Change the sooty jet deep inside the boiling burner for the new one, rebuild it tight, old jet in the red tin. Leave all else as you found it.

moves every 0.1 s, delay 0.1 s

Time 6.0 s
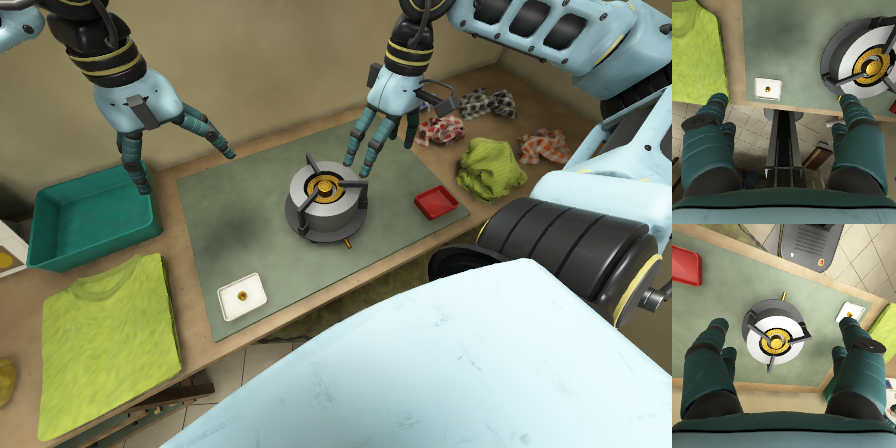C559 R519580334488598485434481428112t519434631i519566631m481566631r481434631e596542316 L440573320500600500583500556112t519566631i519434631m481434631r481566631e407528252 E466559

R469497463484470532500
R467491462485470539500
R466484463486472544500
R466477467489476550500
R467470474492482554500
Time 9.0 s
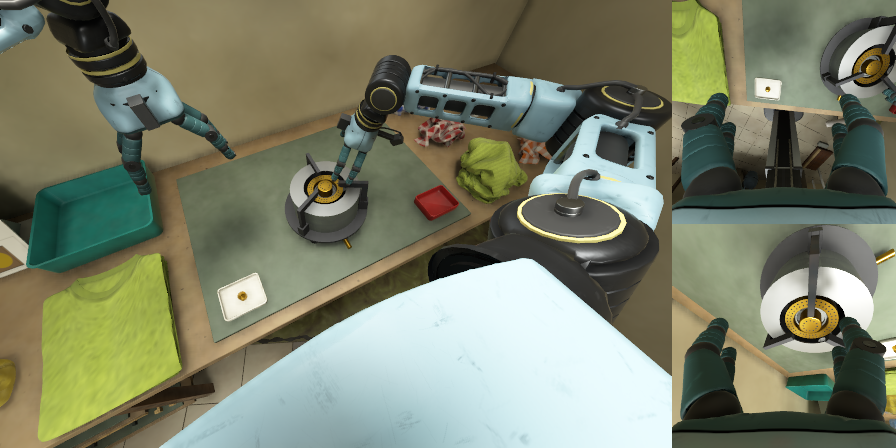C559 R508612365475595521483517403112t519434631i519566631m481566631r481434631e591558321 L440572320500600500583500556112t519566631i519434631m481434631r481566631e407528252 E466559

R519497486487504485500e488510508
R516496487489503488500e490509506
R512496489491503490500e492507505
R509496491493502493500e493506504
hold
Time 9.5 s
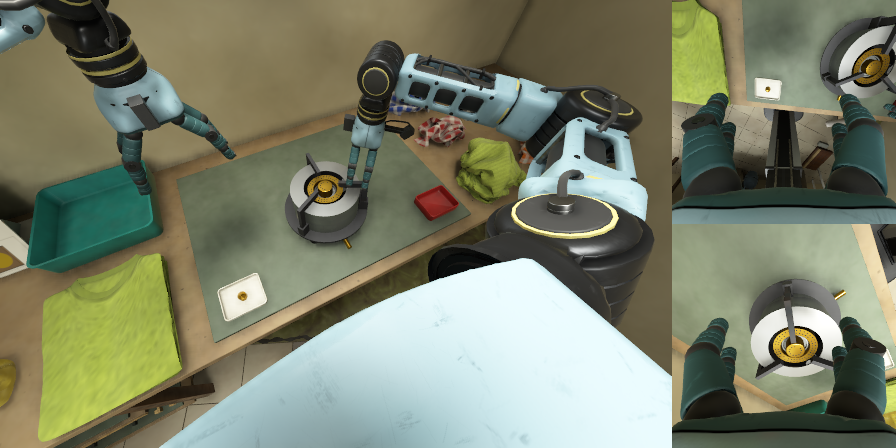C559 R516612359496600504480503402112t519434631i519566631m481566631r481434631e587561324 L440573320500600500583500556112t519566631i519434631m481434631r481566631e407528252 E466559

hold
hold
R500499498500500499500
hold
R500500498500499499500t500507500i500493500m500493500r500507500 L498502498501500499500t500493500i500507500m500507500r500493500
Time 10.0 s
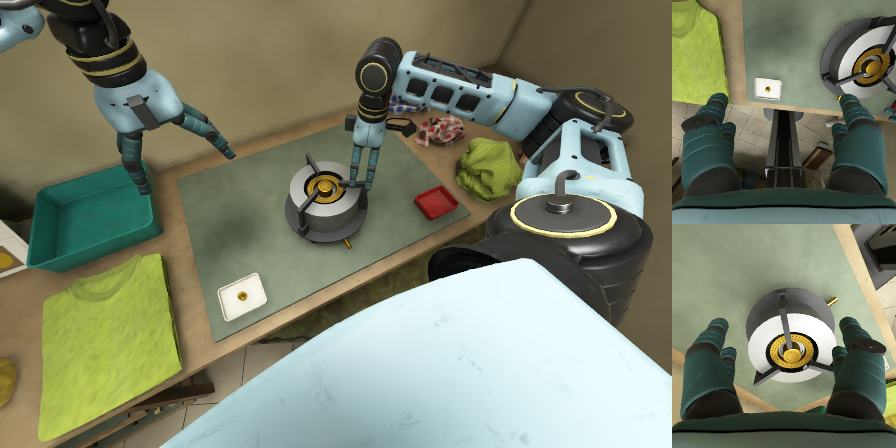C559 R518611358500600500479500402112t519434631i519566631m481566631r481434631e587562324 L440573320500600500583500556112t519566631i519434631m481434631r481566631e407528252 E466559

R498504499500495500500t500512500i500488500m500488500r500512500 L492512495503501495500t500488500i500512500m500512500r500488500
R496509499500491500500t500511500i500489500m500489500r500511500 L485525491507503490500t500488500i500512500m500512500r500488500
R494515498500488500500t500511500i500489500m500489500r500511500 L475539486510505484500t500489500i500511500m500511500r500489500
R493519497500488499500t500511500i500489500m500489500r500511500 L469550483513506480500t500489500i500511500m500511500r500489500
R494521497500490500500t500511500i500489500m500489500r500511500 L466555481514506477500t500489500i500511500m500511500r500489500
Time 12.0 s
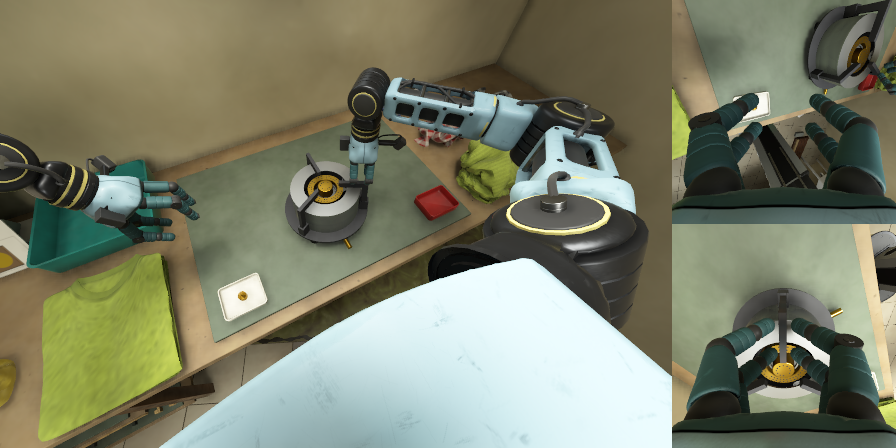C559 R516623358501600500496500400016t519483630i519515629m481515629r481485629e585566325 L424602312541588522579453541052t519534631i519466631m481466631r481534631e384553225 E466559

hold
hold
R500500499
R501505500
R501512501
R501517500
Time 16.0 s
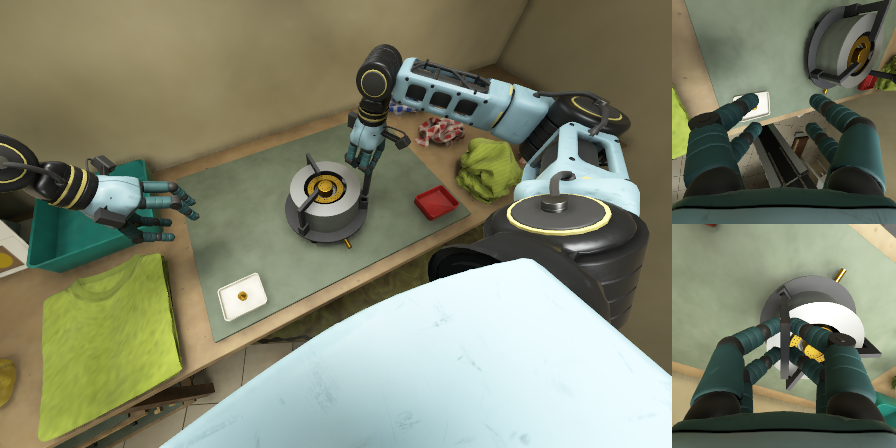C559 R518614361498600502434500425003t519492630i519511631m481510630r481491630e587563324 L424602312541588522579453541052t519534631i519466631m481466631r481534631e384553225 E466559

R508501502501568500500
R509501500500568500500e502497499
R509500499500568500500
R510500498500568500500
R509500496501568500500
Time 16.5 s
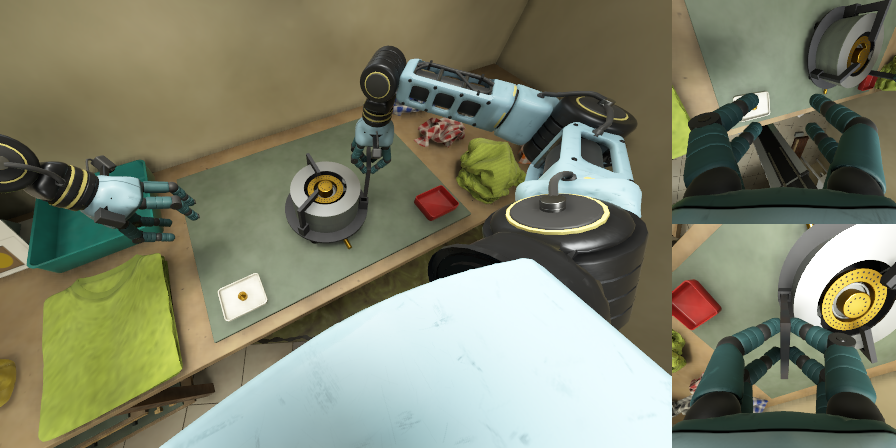C559 R521615362501600503401501513003t519492630i519511631m481510630r481491630e588563323 L424602312541588522579453541052t519534631i519466631m481466631r481534631e384553225 E466559

R508501495500568500500
R507502494499568499500
R506504495494567497500
R504506498490565495500
R503506500488555495500t500527483m500461469
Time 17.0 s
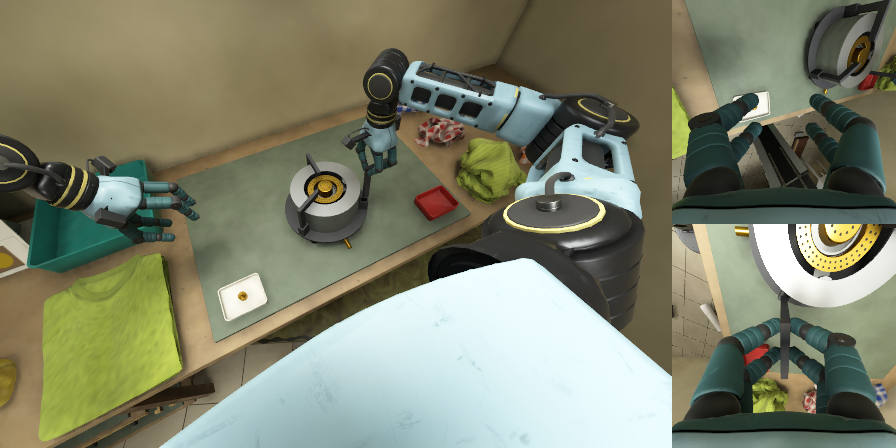C559 R525617361504600497456504590003t519492630i519511631m481510630r481491630e589563323 L424602312541588522579453541052t519534631i519466631m481466631r481534631e384553225 E466559

R502506501488543497500
R501504500492527498500
R501501499
hold
hold
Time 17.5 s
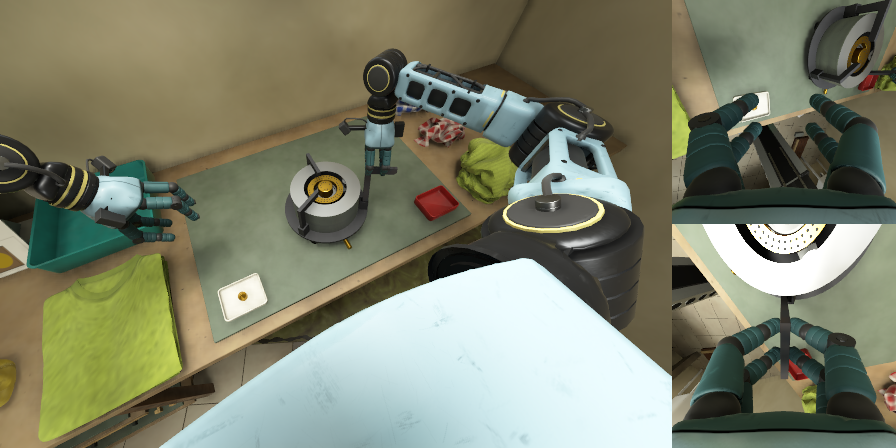C559 R525619361504598482504518598003t519492630i519511631m481510630r481491630e585566324 L424602312541588522579453541052t519534631i519466631m481466631r481534631e384553225 E466559

hold
hold
R500500499501500501500
R500502499502499502500
R500503500502499503500
R500503501
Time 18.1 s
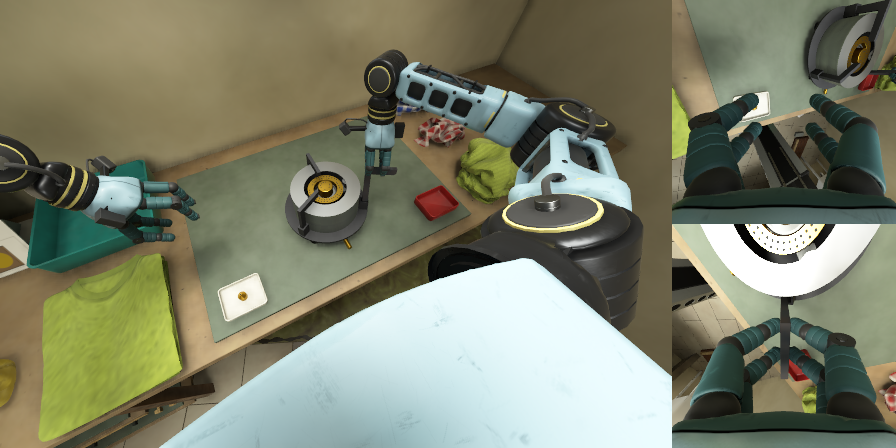C559 R525620361502599483503517599003t519492630i519511631m481510630r481491630e585566324 L424602312541588522579453541052t519534631i519466631m481466631r481534631e384553225 E466559

R500502502
R500501502
R500501502
R500501502
R500502500501500500500
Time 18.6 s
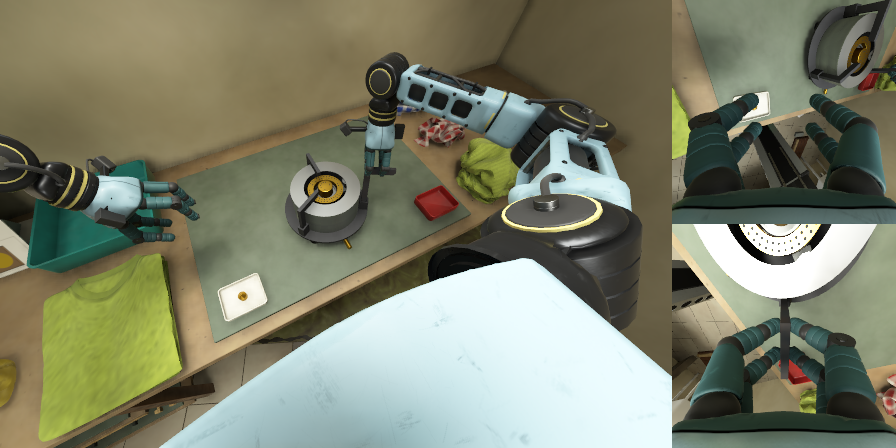C559 R525621362501599484503516599003t519492630i519511631m481510630r481491630e586567324 L424602312541588522579453541052t519534631i519466631m481466631r481534631e384553225 E466559

R500502497503500500500
R500502494504500500500
R499502493505500500500
R500502493505500500500
R499503493505500500500
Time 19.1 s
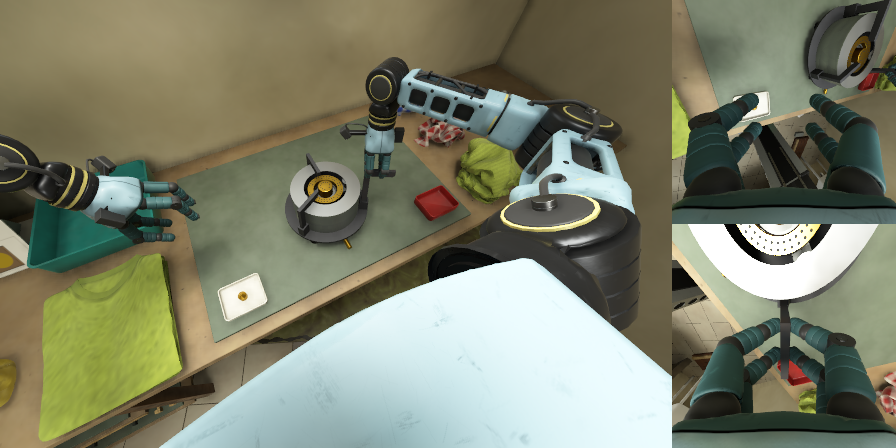C559 R525623362501599488503512599003t519492630i519511631m481510630r481491630e587566323 L424602312541588522579453541052t519534631i519466631m481466631r481534631e384553225 E466559

R499503493505500500500
R500504493505500500500t500527484i500459467
R500504493505500500500
R500504494505500500500
R500504495504500500500
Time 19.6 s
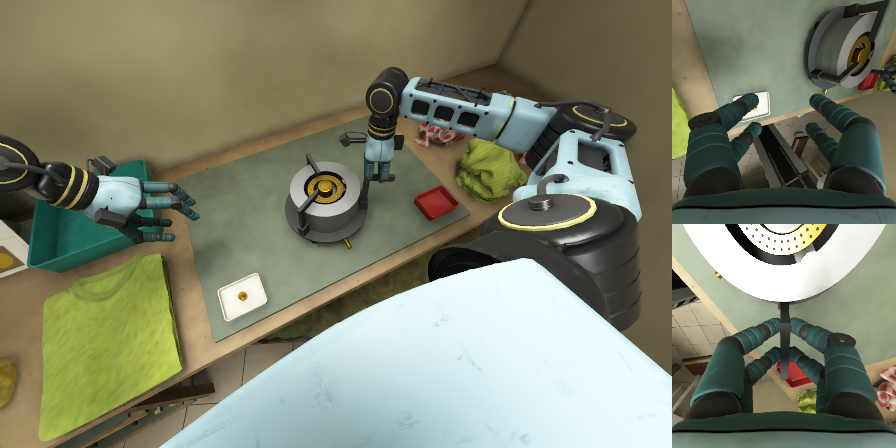C559 R525625360501600495503505600003t519492630i519511631m481510630r481491630e589565322 L424602312541588522579453541052t519534631i519466631m481466631r481534631e384553225 E466559

R500504494504500500500
R500504495504500500500
R500504496
R500504497502500500500
R500505497
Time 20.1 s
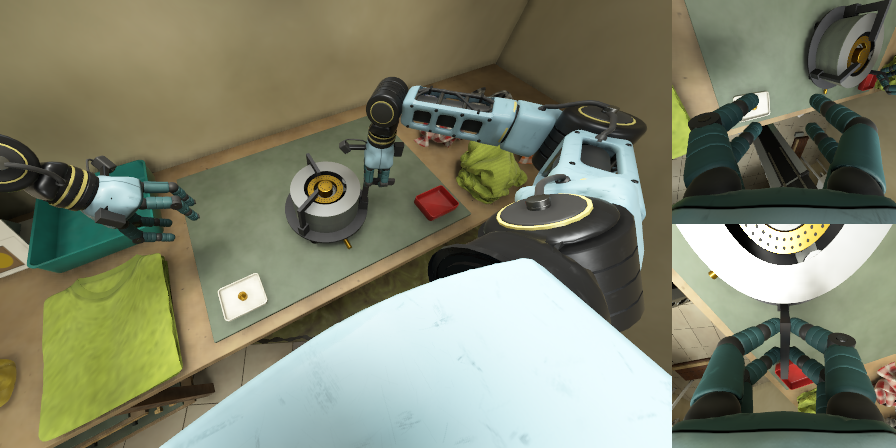C559 R525627358502600500503500600003t519492630i519511631m481510630r481491630e591564321 L424602312541588522579453541052t519534631i519466631m481466631r481534631e384553225 E466559

R500506498
R500506498
R500505499t500514493i500476487m500477487r500522488
Rt500499500i500501500m500499500r500500499
Rt500498500i500502500m500502500r500498500
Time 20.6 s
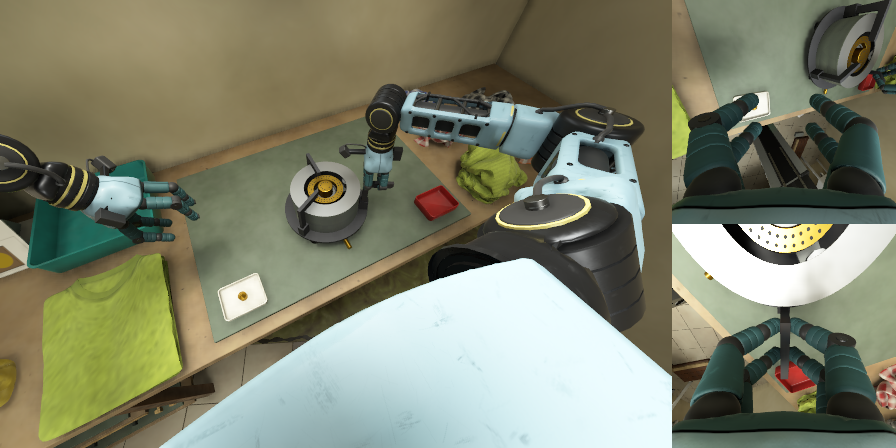C559 R525630358502600501503499600004t519491630i519511631m481511630r481491630e591565320 L424602312541588522579453541052t519534631i519466631m481466631r481534631e384553225 E466559

Rt500496500i500504500m500504500r500496500
Rt500492500i500507500m500507500r500493500
Rt500492500i500507500m500508500r500493500
Ri500504500m500504500
Ri500501500
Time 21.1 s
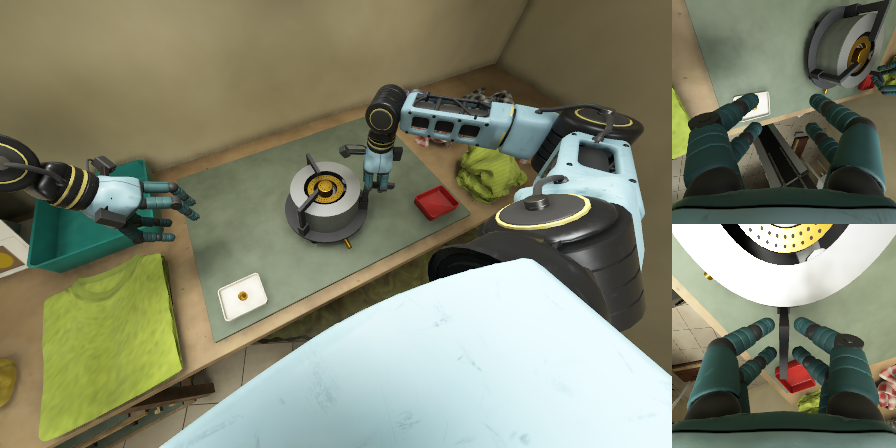C559 R525630358502600501503499600021t519482631i519519631m481519631r481483630e591565320 L424602312541588522579453541052t519534631i519466631m481466631r481534631e384553225 E466559

hold
R500499498
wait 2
R500486499
R497474500500502500500t500499500i500501500m500501500r500499500
R483467507500512500500e486503511
R468471515500523500500e469513520
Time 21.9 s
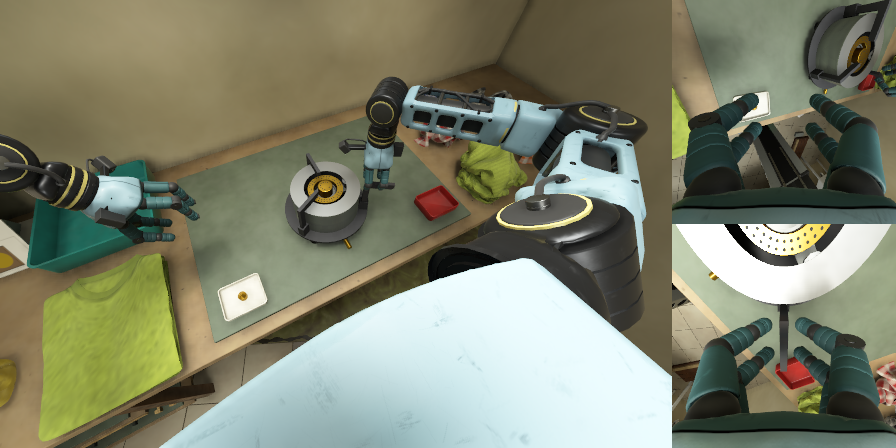C559 R525625358501600501504499600023t519480631i519520631m481519631r481480630e591564320 L424602312541588522579453541052t519534631i519466631m481466631r481534631e384553225 E466559

R452484523500533500500m500501500
R443495528500539501500
R439504530501542501500
R438506530501543501500
R439507529501543501500
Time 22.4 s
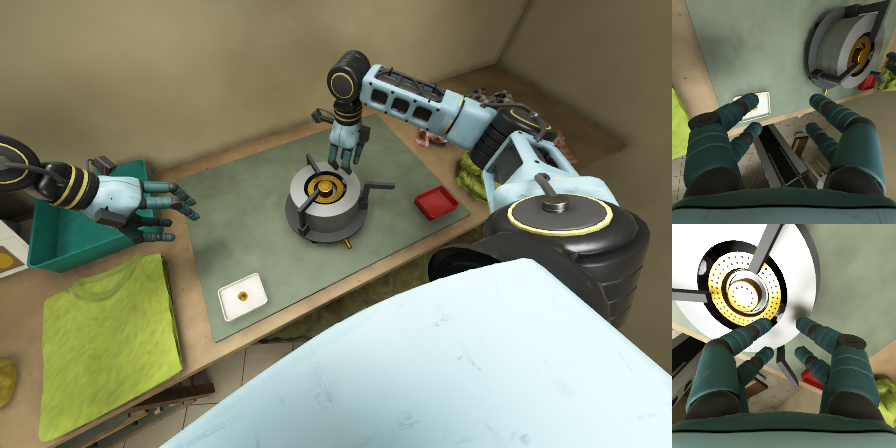C559 R504620369501600499551500586024t519480631i519520631m481520631r481480630e573572329 L424602312541588522579453541052t519534631i519466631m481466631r481534631e384553225 E466559

R442506527501541501500
R451505522502535501500
R463504517502526500500
R479503509502516500500
R491502504
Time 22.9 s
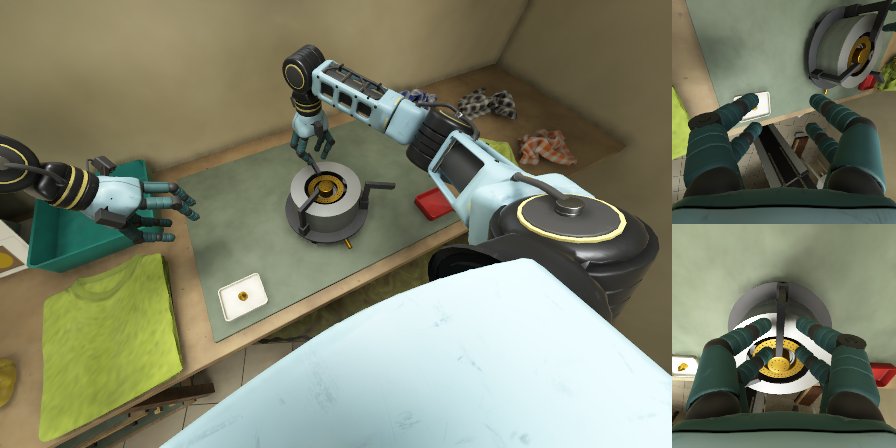C559 R484623379500600499587500550024t519480631i519520631m481520631r481480630e546575334 L424602312541588522579453541052t519534631i519466631m481466631r481534631e385553225 E466559

hold
hold
hold
hold
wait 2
R501499499
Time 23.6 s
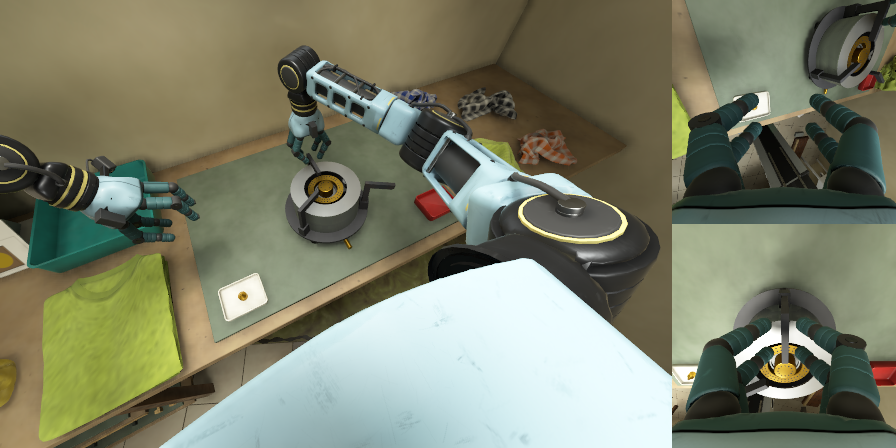C559 R482623380500600500589500546024t519480631i519520631m481520631r481480630e543575334 L424602312541588522579453541052t519534631i519466631m481466631r481534631e384553225 E466559

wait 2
R501506500
R502512500
R502517499
R502517499
R501512499
R501507499
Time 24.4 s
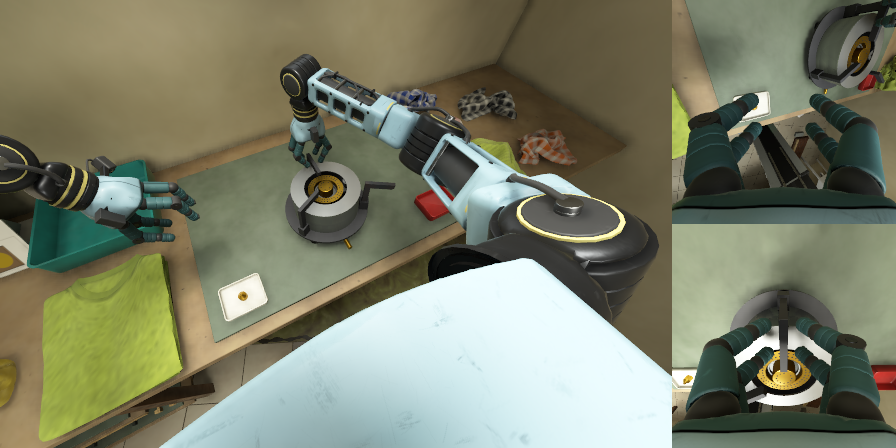C559 R482628380500600500589500546024t519480631i519520631m481520631r481480630e543577333 L424602312541588522579453541052t519534631i519466631m481466631r481534631e384553225 E466559

hold
hold
hold
Rt500504500i500495500m500496500r500504500
hold
Rt500504500i500495500m500496500
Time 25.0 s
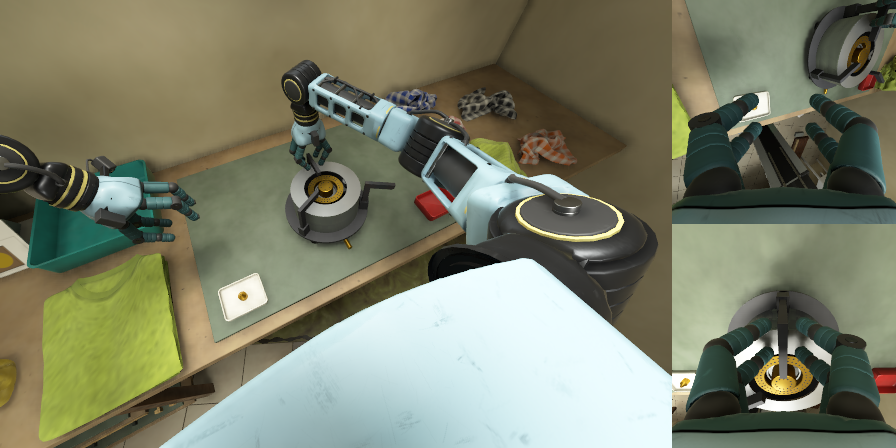C559 R482630380500600500589500546023t519480631i519519631m481520631r481481630e543577333 L424602312541588522579453541052t519534631i519466631m481466631r481534631e384553225 E466559

Rt500504500i500495500m500496500r500503500
Rt500504500i500495500m500496500r500504500
Rt500504500i500495500m500496500
Rt500504500i500495500m500496500r500503500
Rt500502501i500495500m500496501r500503501
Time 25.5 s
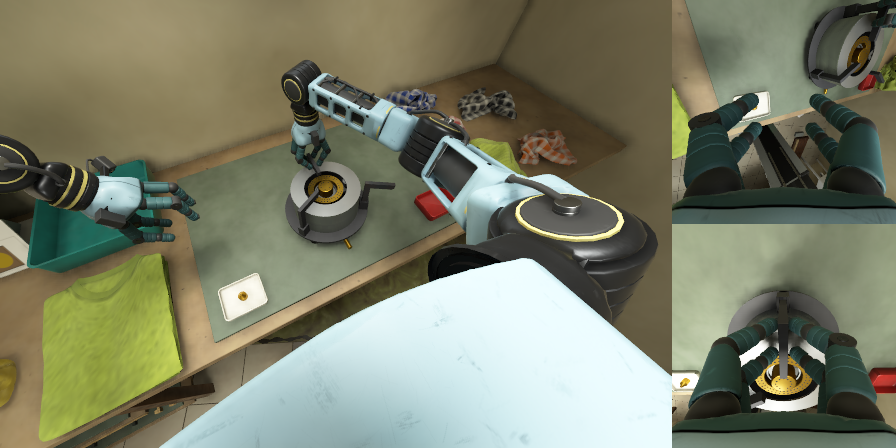C559 R482630380500600500589500546009t519487631i519512631m481514631r481486630e543577333 L424602312541588522579453541052t519534631i519466631m481466631r481534631e384553225 E466559

Rt500499500i500500499m500496500r500504500
Ri500500499m500498500r500499500
Rt500512494i500481491m500484492r500516492
R500500498t500523488i500466479m500469480r500531481
Rt500530482i500458467m500460468r500541469
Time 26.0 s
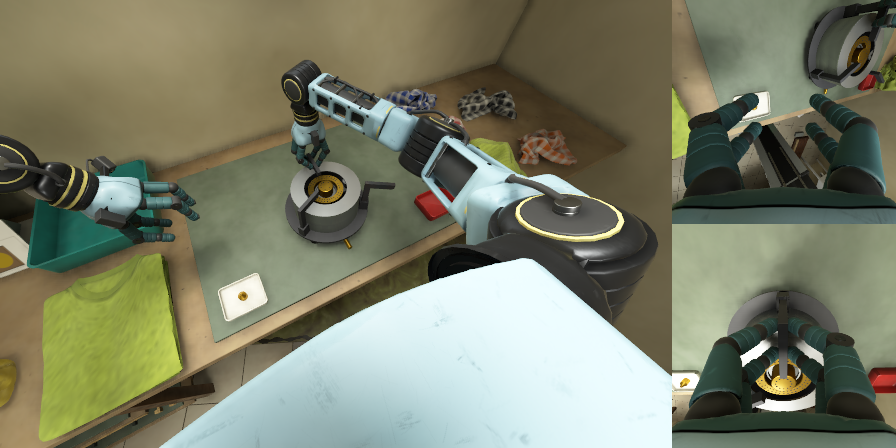C559 R483630380500600500589500546005t519489630i519509631m481509631r481488630e543577333 L424602312541588522578453541052t519534631i519466631m481466631r481534631e384553225 E466559

hold
Rt500528483r500539470
hold
R501499499
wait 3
R501488499
R501477498e501490504
